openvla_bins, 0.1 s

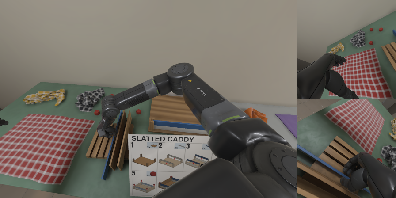R -195 195 591, 31 69 66, -95 19 25, 15, tips 15 32 124, 21 61 125, 4 62 125, -12 63 122, -28 64 109. L -479 120 327, 0 71 71, 26 69 -68, 96, tips 15 12 123, 21 -106 124, 4 -106 125, -13 -107 122, -28 -104 102. Base. Head -25 45. Camera 630, 0 -71 -71

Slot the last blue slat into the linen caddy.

128 129 130 128 128 128 40 128 128 128 128 128 128 128 128 128 128 128 128 128 128 128 128 128 128 128 128 128 255 128 128 128 128 128 128 128 128 128 128 128 128 128 128 128 128 128 128 128 128
